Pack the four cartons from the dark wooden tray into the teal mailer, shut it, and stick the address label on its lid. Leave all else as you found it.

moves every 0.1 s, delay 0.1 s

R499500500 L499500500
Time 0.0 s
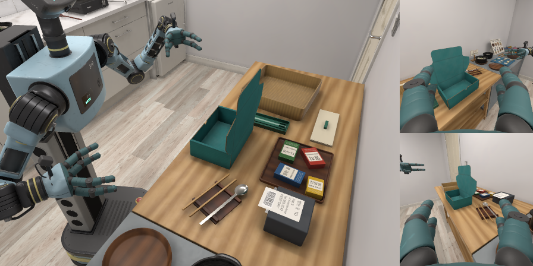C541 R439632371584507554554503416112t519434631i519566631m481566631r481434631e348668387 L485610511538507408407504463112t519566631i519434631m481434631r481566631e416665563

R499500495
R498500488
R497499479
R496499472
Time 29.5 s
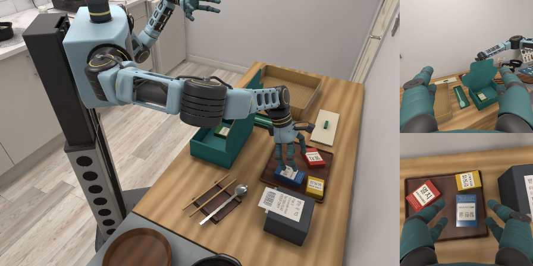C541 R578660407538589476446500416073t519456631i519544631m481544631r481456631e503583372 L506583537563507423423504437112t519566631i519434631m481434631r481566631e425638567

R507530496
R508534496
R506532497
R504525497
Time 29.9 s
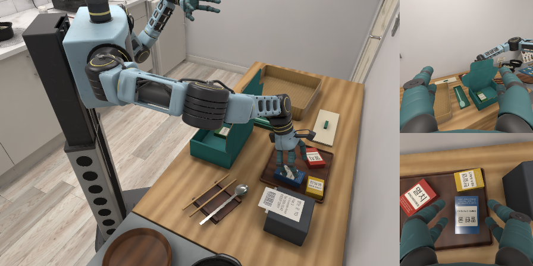C541 R580668406538589476446500416073t519456631i519544631m481544631r481456631e505587375 L506583537563507423423504437112t519566631i519434631m481434631r481566631e425638567

R501515498
hold
hold
hold
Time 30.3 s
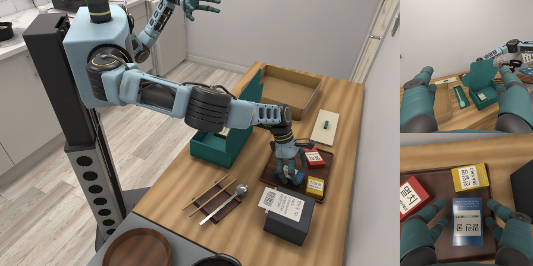C541 R581675406538589476446500416073t519456631i519544631m481544631r481456631e506590377 L506583537563507423423504437112t519566631i519434631m481434631r481566631e425638567

R499500500t500506500i500494500m500494500r500505500
R499501500t500511500i500489500
Ri500495500r500505500
R499501500t500505500i500495500m500495500r500505500
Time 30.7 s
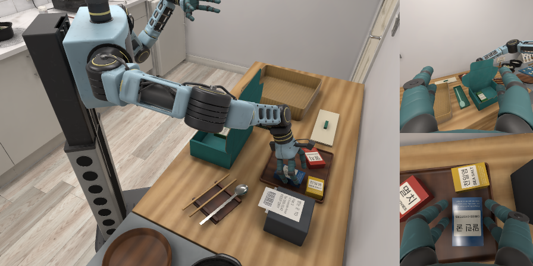C541 R581675406538589476446500416059t519463631i519538631m481540631r481459631e506590377 L506583537563507423423504437112t519566631i519434631m481434631r481566631e425638567

Rt500502500i500496500m500495500r500505500
Rr500505500
Rt500503499i500496500m500496500r500504500
Rt500507499i500492499m500491499r500509499
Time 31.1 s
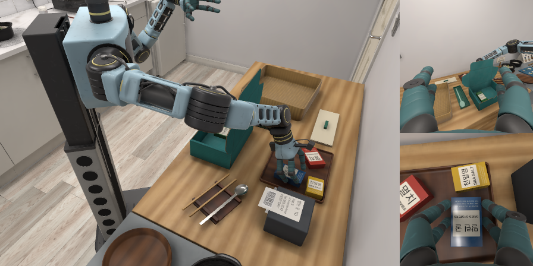C541 R581675406538589476446500416052t519466631i519534631m481536631r481464631e506591377 L506583537563507423423504437112t519566631i519434631m481434631r481566631e425638567

Rt500499500i500499500m500498500r500503500
R499499499t500498500i500501500m500498500
Rr500503500
Rm500497500
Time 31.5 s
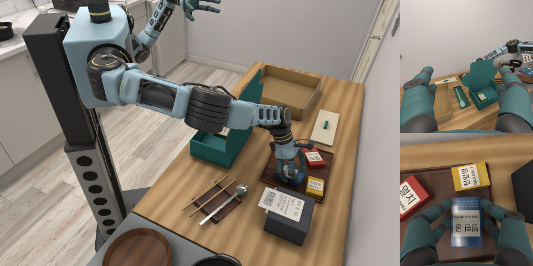C541 R581675406538589476446500416048t519467631i519532631m481536631r481464631e506591377 L506583537563507423423504437112t519566631i519434631m481434631r481566631e425638567

R499499499r500504500
Rm500496500
R499499499r500505500
Rm500495500
Rr500505500
Rm500494500
Rr500506499
R499493499m500494500
R498482499m500494500r500507499
R492467498500500501500m500493500
